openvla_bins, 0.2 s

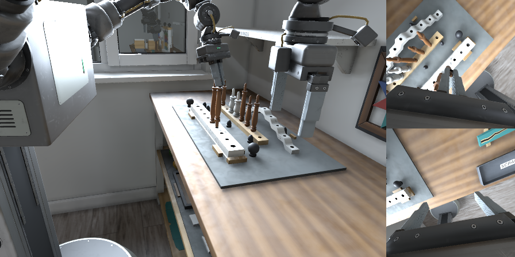R 167 -23 438, -3 91 41, 8 41 -91, 110. L 89 -154 838, 22 96 16, -71 27 -66, 8. Base. Camera 1187, 3 -91 -41

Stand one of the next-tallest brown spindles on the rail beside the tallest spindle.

128 128 128 128 128 128 255 127 139 133 128 128 128 0 128 128 128
